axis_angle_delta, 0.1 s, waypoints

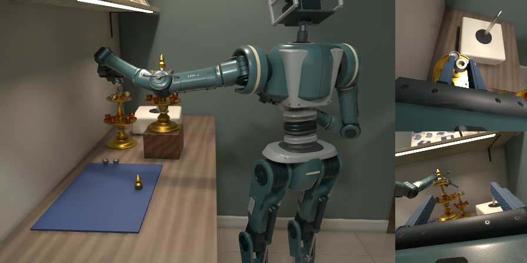R 305 75 306, 46 80 38, 87 -50 1, 110. L 523 641 317, 71 -31 -63, -40 -91 0, 26. Base. Camera -1060 800 577, 90 -32 -31, -33 -94 0

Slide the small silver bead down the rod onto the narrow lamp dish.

right position: 0.0 0.0 0.0
left position: 0.0 0.0 0.1; rotation: 0.01 0.81 0.59 0.3; gripper: 1.7
base: 0.0 0.0 0.0
